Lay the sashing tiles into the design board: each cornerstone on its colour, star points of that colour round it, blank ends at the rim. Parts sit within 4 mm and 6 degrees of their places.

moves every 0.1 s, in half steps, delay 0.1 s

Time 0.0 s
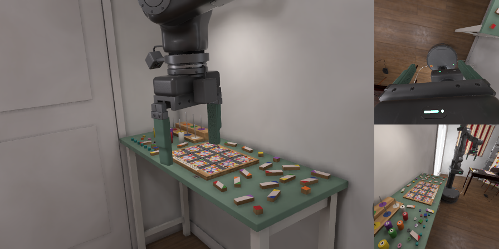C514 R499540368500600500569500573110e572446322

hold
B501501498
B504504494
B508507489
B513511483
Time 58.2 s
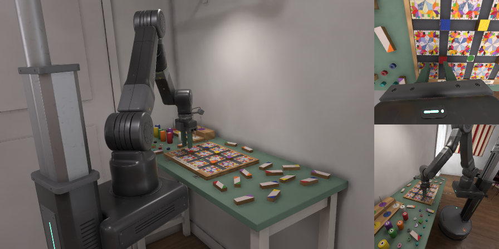C514 R491605581500600500568500427034e466472533

R409484579500426500500
R404494585500422500500
R402500588502420501500
R402502588502418501500
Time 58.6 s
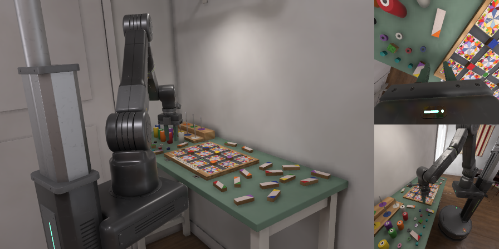C514 R470603600500600500597500476034e454476539

R408508581502422501500
R420514569502432501500
R439520552500450500500
R459526534500468500500
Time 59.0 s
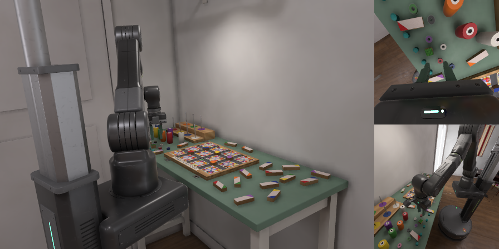C514 R453606615501600499597500526034e444485547

R478524517502482501500
R494514503
R501506498
hold
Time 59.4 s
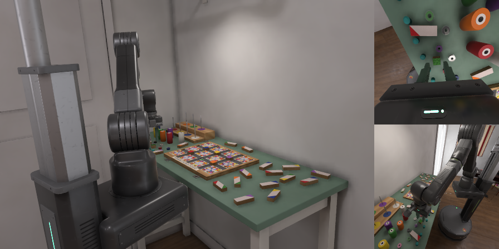C514 R450610617500600500594500533034e442489549

hold
hold
hold
R499498497
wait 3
R499518497
R499534497
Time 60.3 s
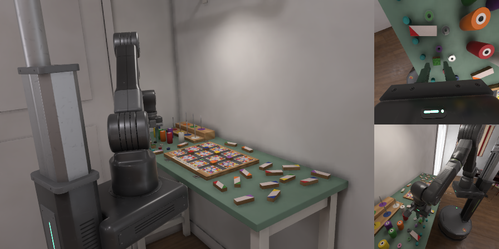C514 R450612617500600500594500533034e442490550

R499528497
R499510497500500500466
hold
hold
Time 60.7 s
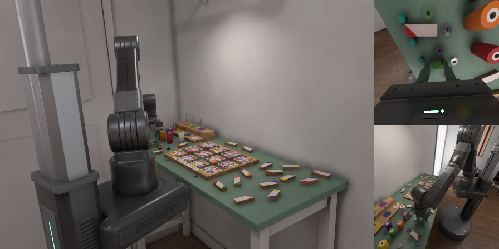C514 R450616617500600500594500533034e442492552

R501498498
hold
hold
R502496497
R510488487
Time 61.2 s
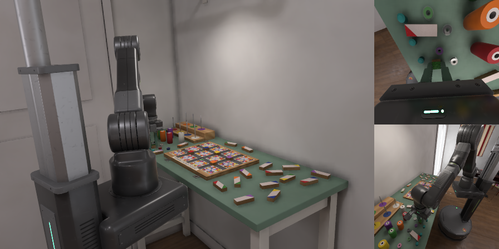C514 R450616617500600500594500533021e442492552

R521474475
R540454456
R558440437500498500500
R576442419500496500500
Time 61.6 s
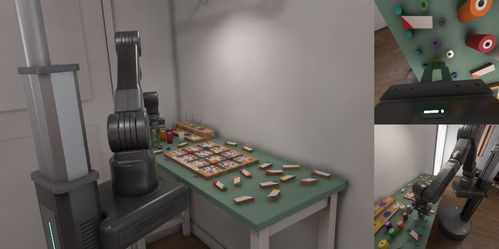C514 R456609611500600500594500533021e447482544

R587458407500494500500
R591478401498492499500
R591492401498490499500
R591500401498488499500
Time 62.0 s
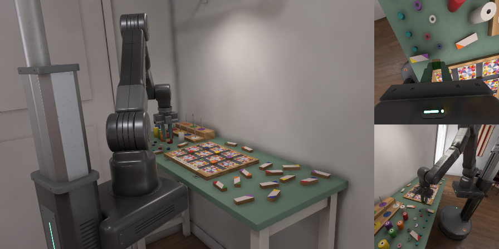C514 R478602589500600500592500539021e458471533

R594506400500488500500
R593516402500488500500
R590526402498488499500
R580530412498488499500
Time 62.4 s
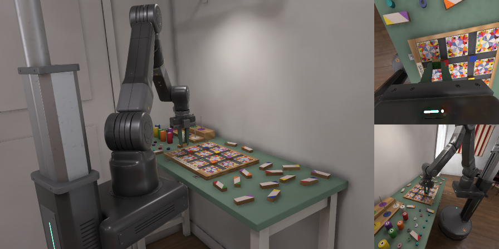C514 R496604571499600500589501546021e471468527

R566528427501490498500
R546520450501494498500
R528512468498496499500
R514506485
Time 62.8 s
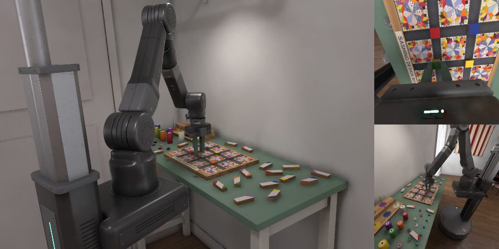C514 R509610557499600500586500552021e479469526

hold
hold
hold
hold
hold
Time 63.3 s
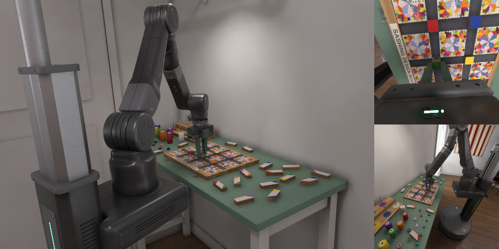C514 R510610556500600500585501552021e480470526

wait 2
R498504499
R498508499
R498510499
R499510497
R499510497
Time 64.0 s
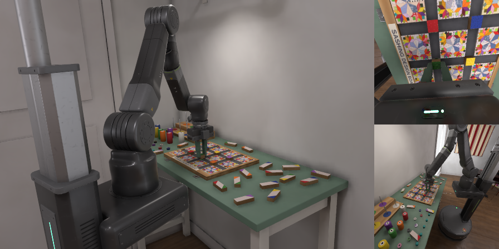C514 R510612557500600499585501552021e480471528

R499508497
hold
hold
R500500500501500498513
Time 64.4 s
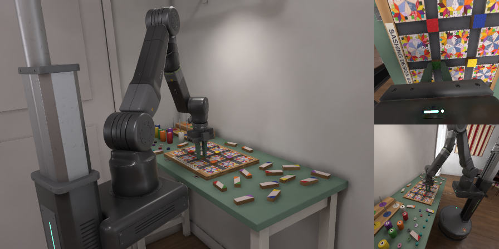C514 R510614556500600500585500552021e480472528

hold
hold
R499500497
hold
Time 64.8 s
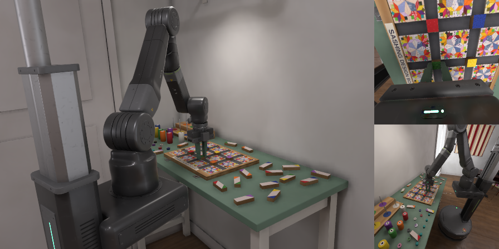C514 R510614557500600500585500552029e480472528

hold
R501496498
R502486497499500502500
R505476491499502502500
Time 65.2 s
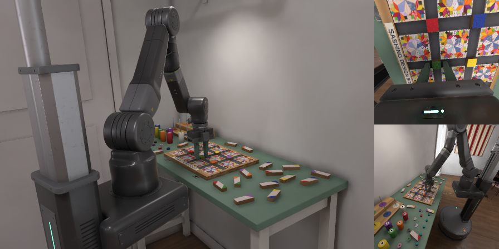C514 R510613556500600499585500552034e480471528

R516472477500504500500
R533474459500508500500
R553484438500510500500
R569494422500514500500
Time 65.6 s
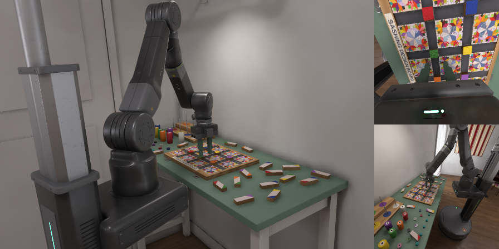C514 R517608548500600499588501548034e484468521

R577498413500516500500
R580500408500516500500
R581502406501516498500
R580504408499518497500
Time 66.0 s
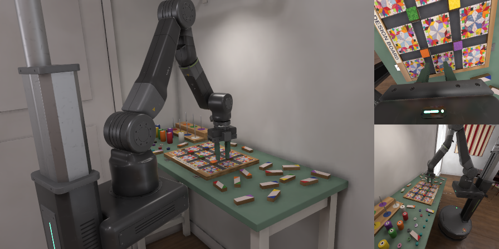C514 R535608529499600500593501537034e497467511

R570506416498516499500
R559510431498512499500
R540510452498508499500
R523508472
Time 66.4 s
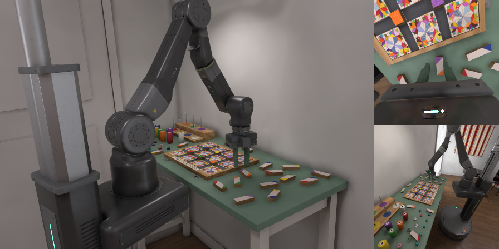C514 R548610515499600500596501528034e507469504

R510504487501502498500
hold
hold
hold
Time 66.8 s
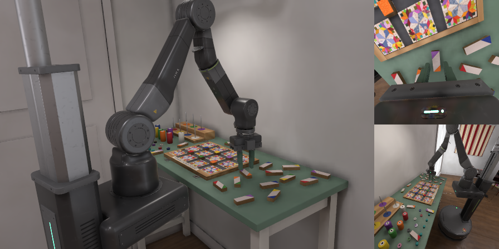C514 R550611513500600500596500527034e508470503

hold
hold
R497498501
R496498502
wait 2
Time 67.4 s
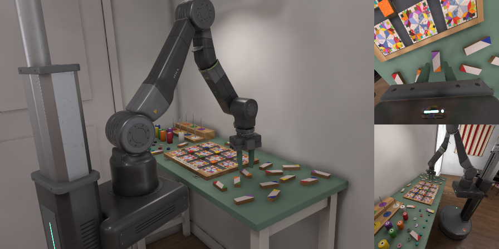C514 R550611514500600500596500527034e508470504

hold
R497518498
R498536496
R499530497
R500512500500500500466
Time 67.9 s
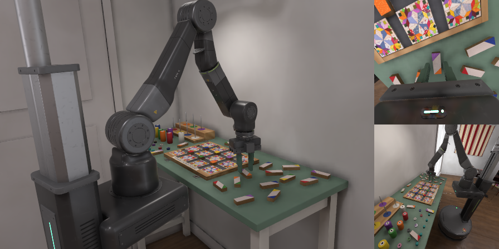C514 R549616513500600500596500527034e511473506

hold
hold
hold
hold
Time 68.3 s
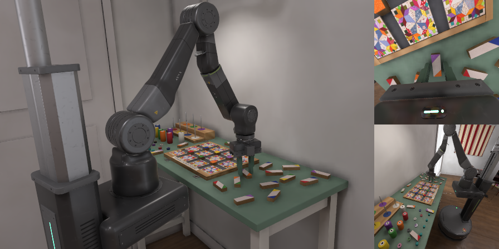C514 R550617514500600500596500527030e512474506

hold
R498496499
R497488501500502500500
R494474506500508500500
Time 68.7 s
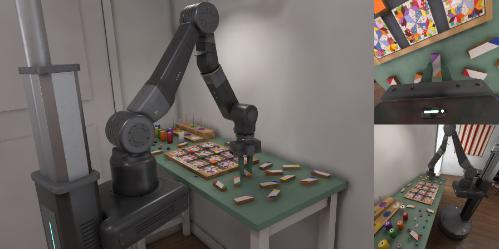C514 R549616514500600500596500526021e511473506

R486456520501524503500
R477442535502542504500
R465448556504564505500
R456464571506584506500
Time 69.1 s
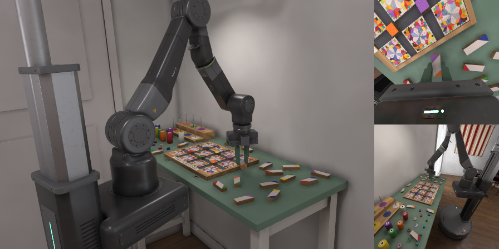C514 R545605521498600502600502496021e502467504

R452486581508594507500
R451502583509598505500
R455514576509590505500
R462520564508576502500
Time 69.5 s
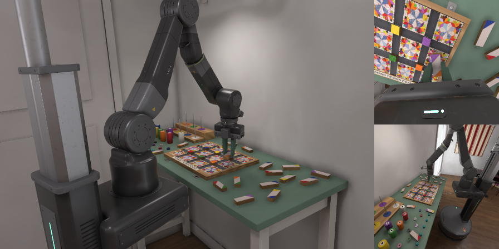C514 R534606540498600510569508428021e495466511

R475520543506552501500
R483514525504532500500
R492504509503516499500
hold
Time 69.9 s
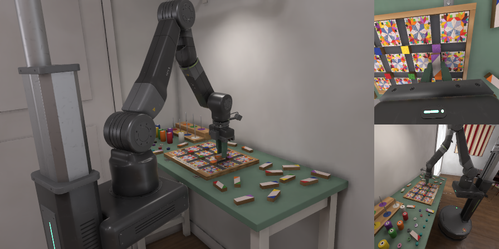C514 R530608545501599512552510415021e493468515

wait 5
R499500497
hold
hold
hold
R496508495
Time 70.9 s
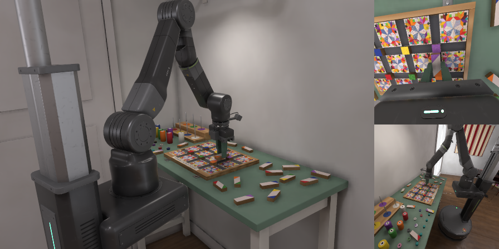C514 R531608545501599512552510415021e493468515

R492516493
R494516494496500507500
R499512497493498512500
R503510499497498510500
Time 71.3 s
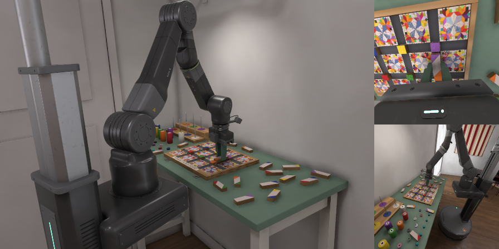C514 R530612544496599509552510415021e496470518

R501508498498500503500
R499506497490500494500
R498506499483500490500
R498504499486500492500
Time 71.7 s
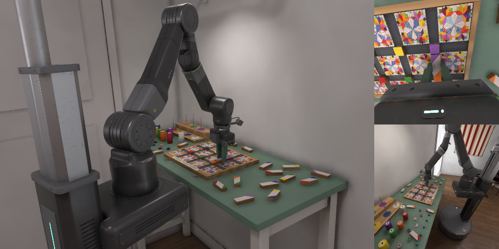C514 R530613544498600502553503415021e495472521

R498500499
hold
hold
R498500499500500500513
hold
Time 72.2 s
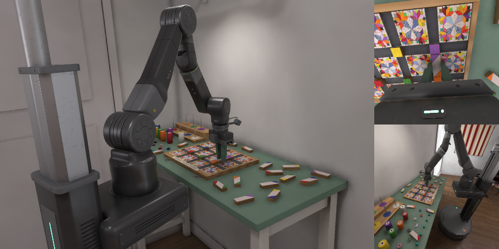C514 R530614544500600500552500415021e494472522

hold
hold
R499492497
R500480493500498500500
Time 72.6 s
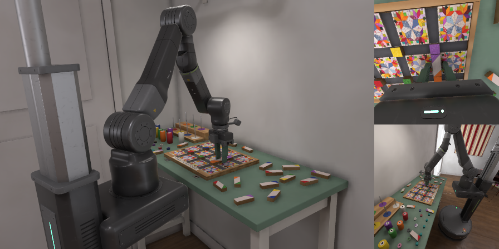C514 R530613544500600500552500415034e494472521

R503474479500490500500
R507474457500478500500
R511480430500464500500
R514488401500448500500
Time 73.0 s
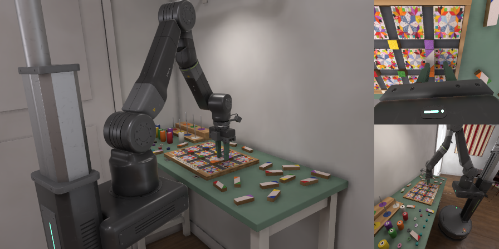C514 R532608535500600500565500424034e494468514

R518498383500438500500
R519502374500434500500
R518506378500436500500
R515510393498444499500
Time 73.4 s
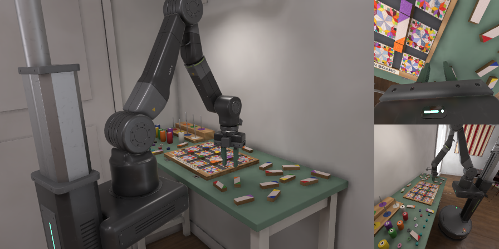C514 R536609509499600501593501462034e501465502

R511512418498458499500
R505510447498472499500
R503506472498484499500
hold
